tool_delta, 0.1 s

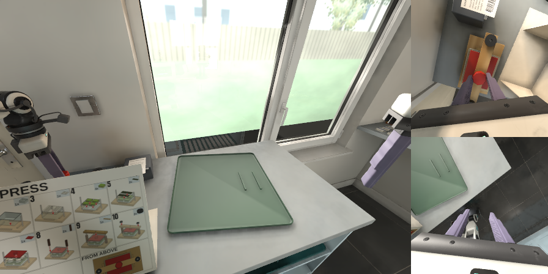R 364 222 189, -1 100 0, 86 1 -50, 60. L -515 372 371, 0 100 0, 68 0 -73, 41. Base. Camera 527, 0 50 86, 100 0 0

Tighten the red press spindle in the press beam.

R500500500 L501499500500500555489 B500500500
